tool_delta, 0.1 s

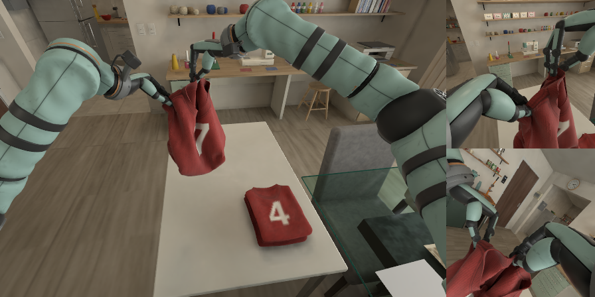R -70 179 483, -42 91 5, -71 -36 61, 0, tips 10 35 104, 18 37 104, 3 42 106. L -132 222 450, 65 74 18, 19 7 -98, 0, tips 13 -34 105, 19 -42 106, 4 -39 105. Base. Head -8 38. Camera 737, 0 64 77, 100 0 0

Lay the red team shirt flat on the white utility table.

R503500498498500515500t510538473i495476483m502484489 L500496486503493500500t507458471i495530481m501514491 B500500500
